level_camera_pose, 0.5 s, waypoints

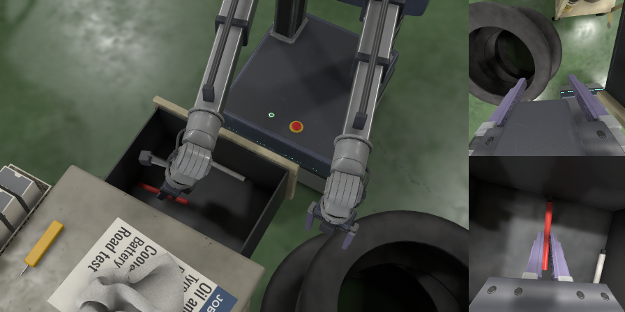R -158 1341 628, -34 93 15, 38 -1 93, 10. L 215 1359 531, 0 100 0, -87 0 49, 80. Camera 2174, 0 88 47, 100 0 0
R461835407466593515538499593010 L554840383500600500413500549080

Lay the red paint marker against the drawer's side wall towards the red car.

R459835414463593494476497597000
